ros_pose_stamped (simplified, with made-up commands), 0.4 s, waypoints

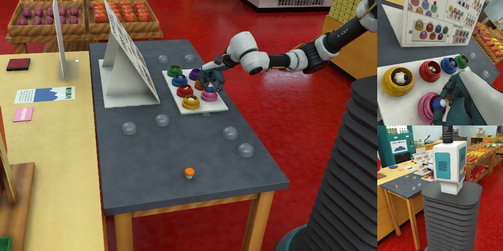R 401 -499 861, 0 0 -100, 38 -93 0, 11, tips 17 28 107, 17 64 109, 6 45 63, -10 43 56, -22 42 51. Base. Camera 1009 501 1463, -39 -74 -55, -90 44 5
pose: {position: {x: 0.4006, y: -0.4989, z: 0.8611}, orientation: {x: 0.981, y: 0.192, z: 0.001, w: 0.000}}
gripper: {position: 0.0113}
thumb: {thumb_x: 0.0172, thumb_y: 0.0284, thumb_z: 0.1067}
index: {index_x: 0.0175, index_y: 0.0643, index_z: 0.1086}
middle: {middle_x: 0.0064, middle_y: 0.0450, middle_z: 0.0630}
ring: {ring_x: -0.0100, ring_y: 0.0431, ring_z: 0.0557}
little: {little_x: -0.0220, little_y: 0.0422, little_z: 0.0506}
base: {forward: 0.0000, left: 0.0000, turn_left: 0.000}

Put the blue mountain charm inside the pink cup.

pose: {position: {x: 0.4013, y: -0.4991, z: 0.8574}, orientation: {x: 0.981, y: 0.192, z: 0.002, w: 0.002}}
gripper: {position: 0.0115}
thumb: {thumb_x: 0.0172, thumb_y: 0.0273, thumb_z: 0.1068}
index: {index_x: 0.0175, index_y: 0.0652, index_z: 0.1086}
middle: {middle_x: 0.0064, middle_y: 0.0442, middle_z: 0.0627}
ring: {ring_x: -0.0101, ring_y: 0.0434, ring_z: 0.0556}
little: {little_x: -0.0216, little_y: 0.0422, little_z: 0.0505}
